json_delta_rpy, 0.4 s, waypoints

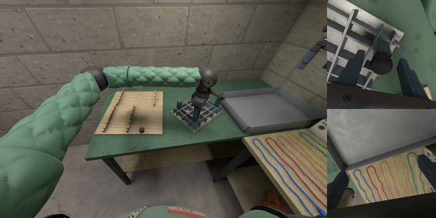R 624 -714 350, 0 0 -100, 0 -100 0, 110. L 572 -209 121, -1 0 -100, -77 64 0, 52. Base. Head -2 43. Camera 144 -10 566, 72 -2 -69, -3 -100 -1

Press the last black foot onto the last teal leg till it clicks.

{"right": {"position": {"x": -0.2, "y": 0.2, "z": 0.1}, "rotation": {"roll": -0.1, "pitch": 0.0, "yaw": 0.0}}, "left": {"position": {"x": -1.3, "y": 6.4, "z": 34.8}}}
